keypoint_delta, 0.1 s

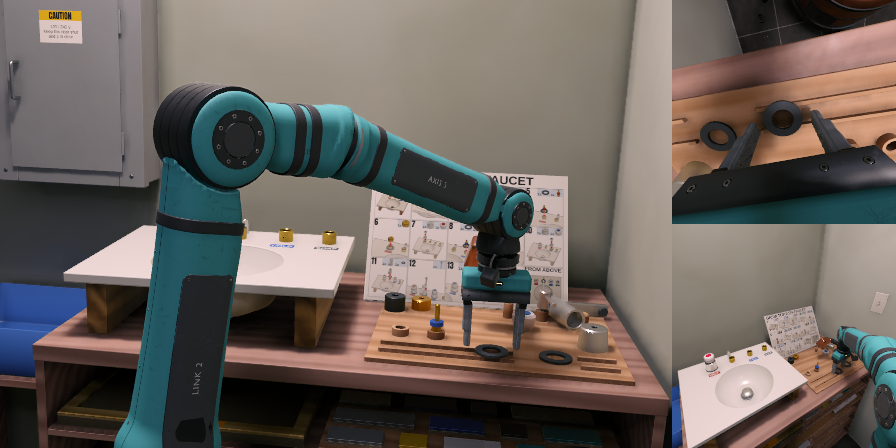R 279 467 1267, 0 100 0, -99 0 11, 72. Base. Camera 1328, 1 21 98, 100 -3 0

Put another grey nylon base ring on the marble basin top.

R500513500 B500500500
